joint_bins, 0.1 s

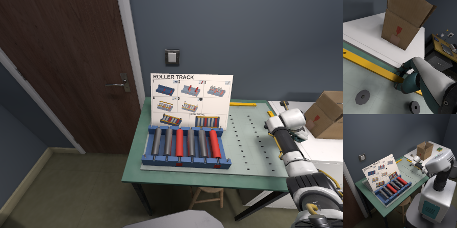R joints 19 45 58 5 -73 94, 395 -712 29, 20 -5 -98, -25 -97 0, 20, tips 15 30 125, 24 63 127, 7 66 127, -10 40 66, -22 39 59. Torso joints 448. Base. Camera 70 -24 654, 69 -14 -71, -20 -98 0

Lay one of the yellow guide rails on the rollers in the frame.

128 128 128 128 128 128 15 128 131 127 127 126 127 127 127 127 128 128 126 129 128 126 128 128 128 128
